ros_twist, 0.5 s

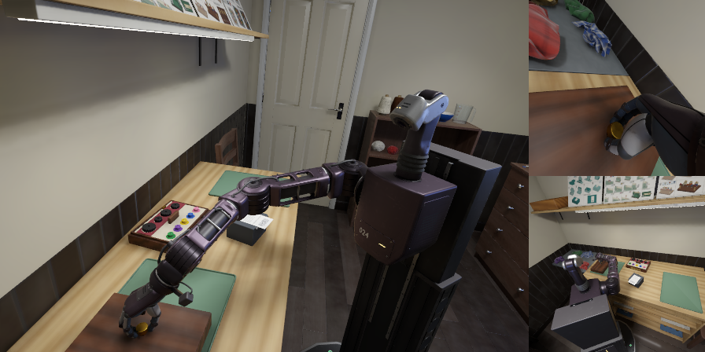R 699 -109 59, 0 0 -100, 99 -16 0, 19, tips 13 24 103, 19 56 104, 5 56 104, -8 34 53, -18 33 48. Base. Camera 744 412 669, -49 -77 -41, -86 50 8

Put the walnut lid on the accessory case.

twist: {linear: {x: -0.005, y: -0.010, z: 0.082}, angular: {x: 0.02, y: -0.01, z: -0.21}}
gripper: {position: 0.004}
thumb: {thumb_x: 0.000, thumb_y: 0.003, thumb_z: 0.000}
index: {index_x: -0.001, index_y: -0.003, index_z: -0.001}
middle: {middle_x: 0.000, middle_y: -0.005, middle_z: 0.001}
ring: {ring_x: -0.002, ring_y: 0.000, ring_z: -0.007}
little: {little_x: -0.001, little_y: 0.000, little_z: -0.004}
cmd_vel: {linear: {x: 0.000, y: 0.000}, angular: {z: 0.000}}
